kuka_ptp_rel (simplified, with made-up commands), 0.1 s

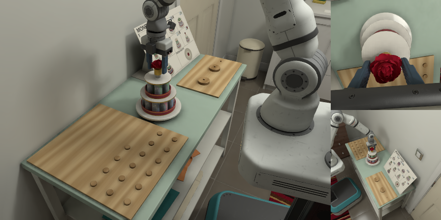R joints 17 26 113 1 40 89, 547 -140 957, 0 0 -100, -96 28 0, 57. Torso joints 530. Base. Camera 238 690 1447, 25 -75 -62, -95 -32 0

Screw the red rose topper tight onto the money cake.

PTP_REL {A1 -0.10, A2 -0.13, A3 0.19, A4 -0.37, A5 -0.16, A6 -11.66}
